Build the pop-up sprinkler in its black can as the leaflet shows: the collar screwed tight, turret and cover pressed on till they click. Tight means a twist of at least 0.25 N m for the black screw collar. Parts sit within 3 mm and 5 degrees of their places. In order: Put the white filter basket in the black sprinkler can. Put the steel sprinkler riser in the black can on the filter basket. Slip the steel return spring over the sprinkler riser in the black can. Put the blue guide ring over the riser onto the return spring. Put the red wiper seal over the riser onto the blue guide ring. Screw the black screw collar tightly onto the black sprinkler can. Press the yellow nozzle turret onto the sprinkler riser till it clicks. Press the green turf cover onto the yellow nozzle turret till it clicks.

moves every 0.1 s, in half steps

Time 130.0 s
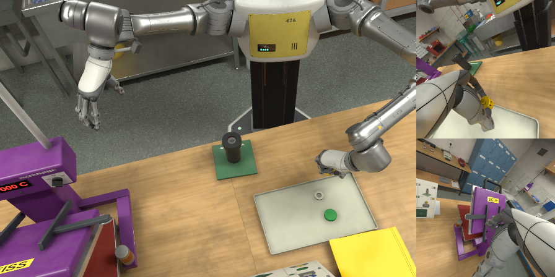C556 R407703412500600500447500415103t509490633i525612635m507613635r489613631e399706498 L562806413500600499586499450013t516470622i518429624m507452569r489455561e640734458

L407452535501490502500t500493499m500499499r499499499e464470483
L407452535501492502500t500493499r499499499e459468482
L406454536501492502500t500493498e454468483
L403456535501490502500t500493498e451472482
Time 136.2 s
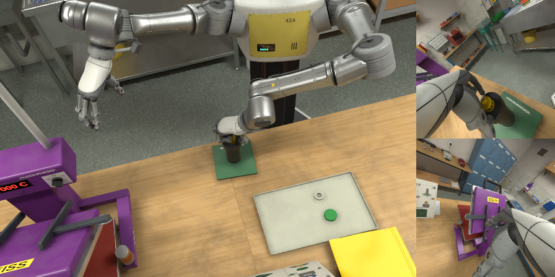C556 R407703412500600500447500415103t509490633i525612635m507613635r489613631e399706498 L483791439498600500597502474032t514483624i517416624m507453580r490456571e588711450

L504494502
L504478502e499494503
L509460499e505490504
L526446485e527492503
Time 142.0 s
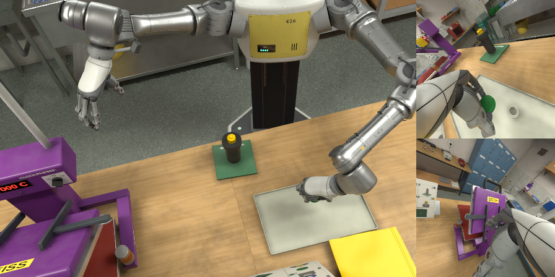C556 R407703412500600500447500415103t509490633i525612635m507613635r489613631e399706498 L548810391500600500597500474023t515478622i517425624m507452570r489454562e622739449

L425446561e487458499
L427448560e483456500
L424448559e474456498
L423450560e468464495
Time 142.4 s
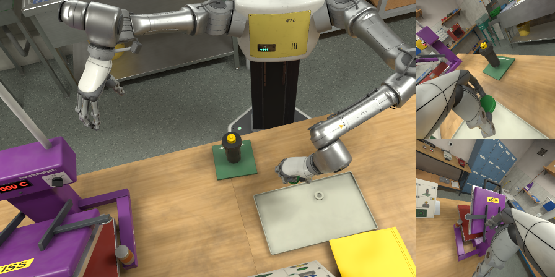C556 R407703412500600500447500415103t509490633i525612635m507613635r489613631e399706498 L530798404500600500597499474023t515478622i517425624m507452570r489454562e619729450

L423450560e466464497
L424454562
L424456562
L422460563
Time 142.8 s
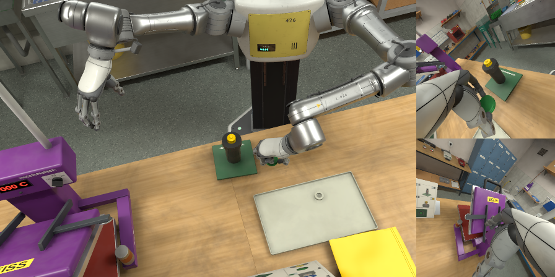C556 R407703412500600500447500415103t509490633i525612635m507613635r489613631e399706498 L513789417500600500597500474023t515478622i517425624m507452570r489454562e612720449

L420462564e444462500
L418466564
L419470566
L419474566
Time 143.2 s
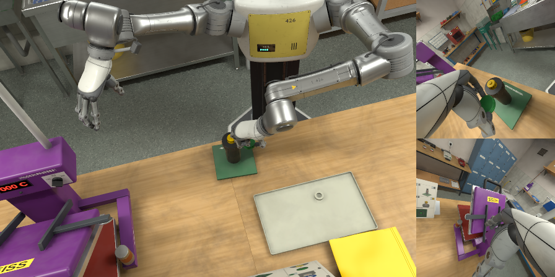C556 R407703412500600500447500415103t509490633i525612635m507613635r489613631e399706498 L495782430501600500597499474023t515478622i517425624m507452570r489454562e600711450

L425484561e433472505
L434496553e436478505
L457510537e454496500
L479518519e475510495
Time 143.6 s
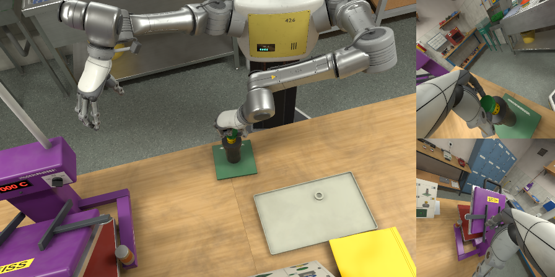C556 R406703412500600500447500415103t509490633i525612635m507613635r489613631e399706498 L483783440501600500597499474023t515478622i517425624m507452570r489454562e588706451

L496514508e489512495
Le495510496
hold
hold
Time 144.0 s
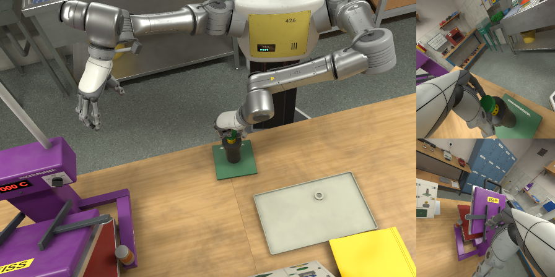C556 R407703412500600500447500415103t509490633i525612635m507613635r489613631e399706497 L483784440500600500597500474023t515478622i517425624m507452570r489454562e587707451

L501502502502500499500
L500508500503500498500
L500510500
L500508500
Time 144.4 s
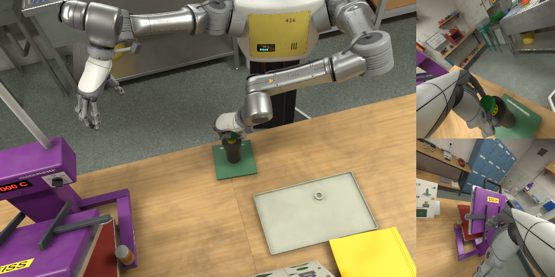C556 R407703412500600500447500415103t509490633i525612635m507613635r489613631e399706498 L482786440501600502597499474023t515478622i517425624m507452570r489454562e586709450

L503508501
L504506502
L502506503
L502508503
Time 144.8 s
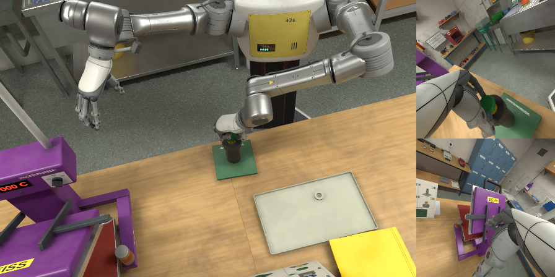C556 R407703412500600500447500415103t509490633i525612635m507613635r489613631e399706498 L482787439501600502597499474023t515478622i517425623m507452570r489454562e586710450

L501506502
L501506502
hold
L502504503
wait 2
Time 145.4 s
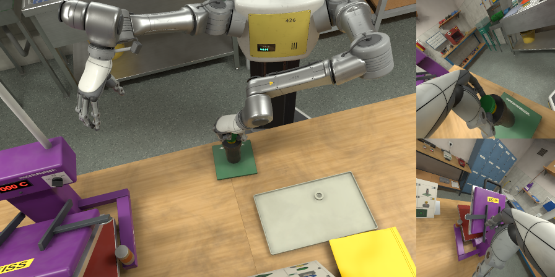C556 R407703412500600500447500415103t509490633i525612635m507613635r489613631e399706498 L482788439501600502597500474024t515479621i517426623m507452570r489454562e586710450

L502500503
L502496503
L502494503
L501494502
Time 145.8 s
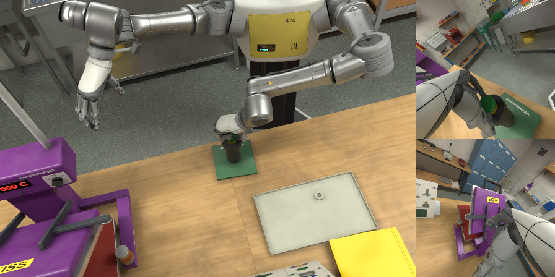C556 R407703412500600500447500415103t509490633i525612635m507613635r489613631e399706498 L482788439501600502597499474024t515479622i517426623m507452570r489454562e586710450

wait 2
Lt500496500i500503499
Lt500499500i500501500
L502496503t500501500i500499500
L502496503
Lt500501500i500499500
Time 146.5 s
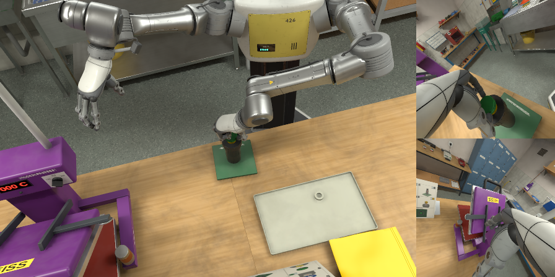C556 R407703412500600500447500415103t509490633i525612635m507613635r489613631e399706498 L482787439501600502597500474026t515481622i517425624m507452570r489454562e586710450

Li500499500
Lt499503502i499497500
Lt499506505i499492501m500501503r500501503
Lt497511509i499488506m500501506r500501505
Lt499505505m500500507r500501506
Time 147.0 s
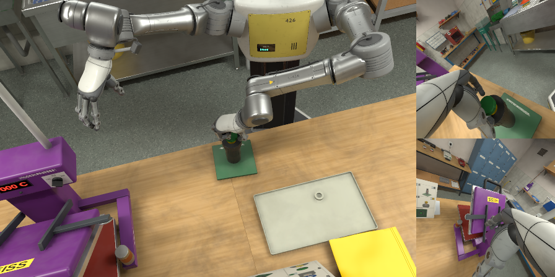C556 R407703412500600500447500415103t509490633i525612635m507613635r489613631e399706498 L482787439501600502597499474037t513488628i516416626m507453573r489455565e586710450

Lt500501501m500500506r500501505
Lt500497498m500500504r500501504
hold
Lt500499499
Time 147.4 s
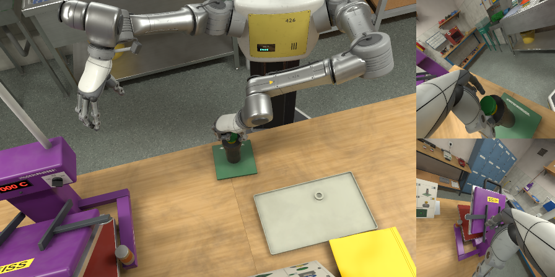C556 R407703412500600500447500415103t509490633i525612635m507613635r489613631e399706498 L482787439501600502597499474039t513487629i516411630m507453579r489456570e586710450

Lr500500501
hold
L502496503
L502484503m500500501
L504468502
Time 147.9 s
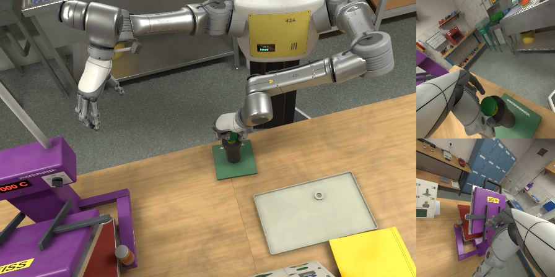C556 R407703412500600500447500415103t509490633i525612635m507613635r489613631e399706498 L482785440501600502597499474039t513487628i516411630m507453580r489456571e587709450

L512446496e509484506
L526430492e521476510
L546428483
L565434475498500501500
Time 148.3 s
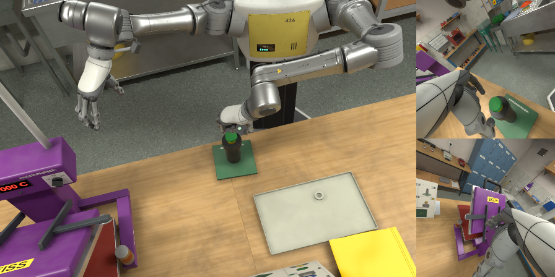C556 R407703412500600500447500415103t509490633i525612635m507613635r489613631e399706498 L489772436501600501597500474039t513487628i516411630m507453581r489456571e593704452

L579448467
L584458467498500501500e563500507
L574466471
L559472476
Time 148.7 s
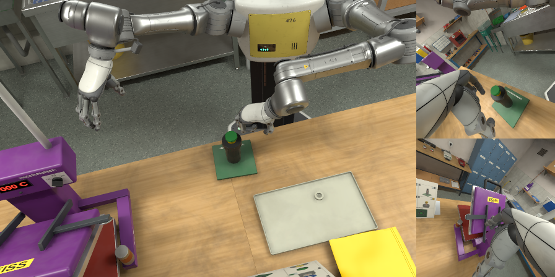C556 R407703412500600500447500415103t509490633i525612635m507613635r489613631e399706498 L505763429499600500597501475039t513487628i516411630m507453581r489456571e607703455

L534484486
L512494496
L504500502499500498500
L502500503
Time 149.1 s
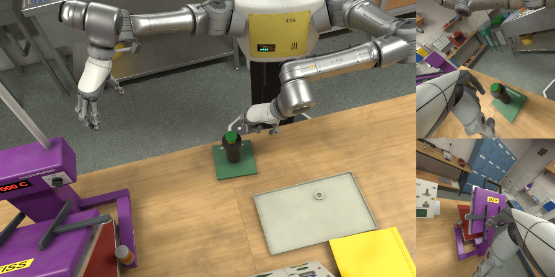C556 R407703412500600500447500415103t509490633i525612635m507613635r489613631e399706498 L507762428500600500597500474039t513487628i516411630m507453581r489456571e610703455

hold
hold
hold
hold
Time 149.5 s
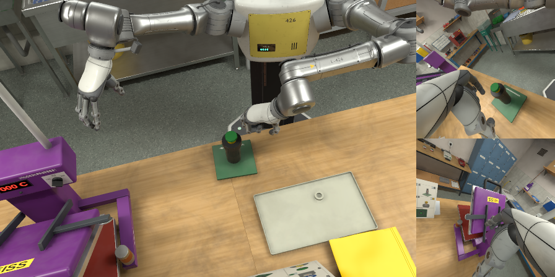C556 R407703412500600500447500415103t509490633i525612635m507613635r489613631e399706498 L507762428500600500597500474039t513487628i516411630m507453581r489456571e610703455

hold
hold
hold
hold
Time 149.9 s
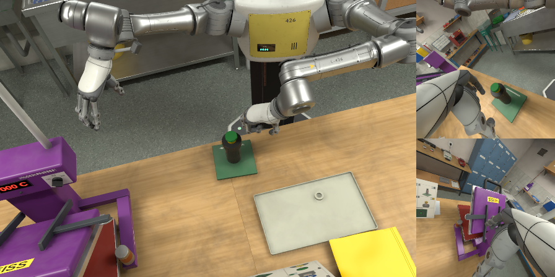C556 R407703412500600500447500415103t509490633i525612635m507613635r489613631e399706498 L507762428500600500597500474039t513487628i516411630m507453581r489456571e610703455

hold
hold
hold
hold
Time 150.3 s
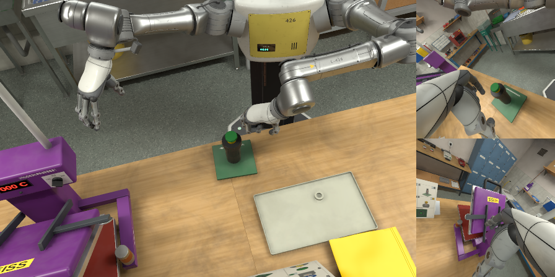C556 R407703412500600500447500415103t509490633i525612635m507613635r489613631e399706498 L507762428500600500597500474039t513487628i516411630m507453581r489456571e610703455

done
